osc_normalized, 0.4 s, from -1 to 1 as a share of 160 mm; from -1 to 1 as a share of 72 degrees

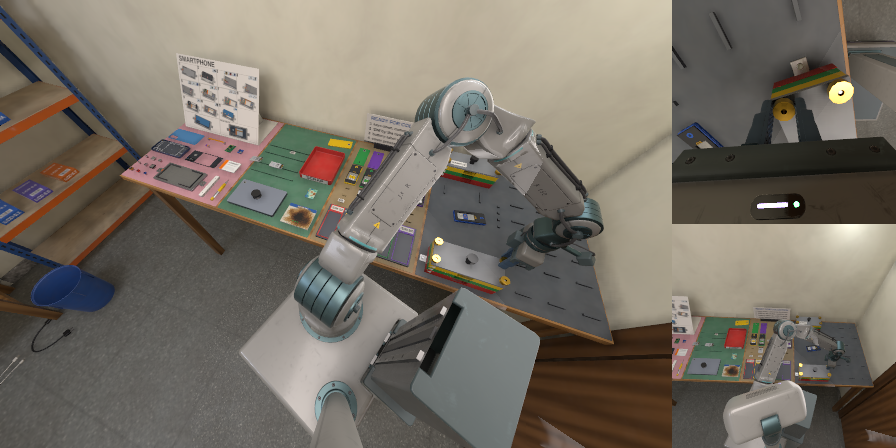R -254 -418 85, 1 -1 -100, -7 100 -1, 24. Base. Head -51 57. Camera -32 95 691, 34 -42 -84, -78 -63 0

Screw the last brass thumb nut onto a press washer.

[0.000, 0.000, 0.000, 0.007, -0.001, -0.664, 0.64, 0.000, 0.000, 0.000, 0.000, 0.000]
